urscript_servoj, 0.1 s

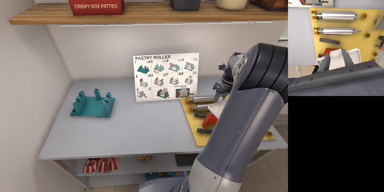R joints 31 38 73 -1 67 -51, 499 -266 185, 3 -4 -100, 35 -94 5, 39. Torso joints 551. Base. Head -3 46. Camera 22 149 718, 69 -3 -72, -5 -100 0
servoj([0.5360, 0.6550, 1.2704, -0.0227, 1.1735, -0.8818])
rq_move(164)
set_torso([0.551])
set_base([0.000, 0.000, 0.0000])
set_head([-0.0471, 0.8032])

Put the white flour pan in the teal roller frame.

servoj([0.4690, 0.5968, 1.3515, -0.0316, 1.1340, -0.9768])
rq_move(255)
set_base([0.000, 0.000, -0.0003])
